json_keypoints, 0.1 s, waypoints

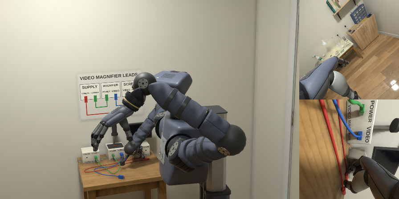R 149 -702 13, -70 -37 -61, 38 -92 12, 10, tips 14 29 124, 15 65 125, 6 43 74, -10 40 66, -21 39 59. L 337 403 488, 0 0 -100, -100 0 0, 96, tips 15 12 123, 21 -106 124, 4 -106 125, -13 -107 122, -28 -104 102. Base. Camera 348 1544 880, -11 -97 -21, -99 12 -3
{"right": {"points": [232.7, -657.2, 86.3, 143.0, -688.0, 11.2, 154.4, -715.7, 14.9], "thumb": [13.7, 29.0, 124.1], "index": [15.1, 64.9, 125.5], "middle": [6.1, 43.4, 73.6], "ring": [-9.8, 39.9, 66.3], "little": [-20.9, 38.9, 59.5]}, "left": {"points": [336.9, 403.2, 608.2, 279.0, 403.1, 488.2, 395.0, 403.2, 488.3], "thumb": [15.0, 12.0, 123.1], "index": [21.1, -105.6, 124.2], "middle": [4.0, -106.2, 125.3], "ring": [-12.6, -106.9, 121.5], "little": [-28.2, -104.4, 102.2]}, "base": [0.0, 0.0, 0.000]}

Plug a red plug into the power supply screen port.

{"right": {"points": [231.8, -658.1, 82.7, 142.7, -689.7, 7.1, 154.7, -717.6, 10.9], "thumb": [15.4, 28.9, 124.5], "index": [14.9, 65.1, 125.5], "middle": [6.5, 43.8, 74.1], "ring": [-9.9, 39.8, 66.3], "little": [-20.6, 38.9, 59.5]}, "left": {"points": [337.2, 401.6, 608.5, 279.3, 401.6, 488.5, 395.3, 401.7, 488.6]}, "base": [-0.2, 0.0, 0.000]}
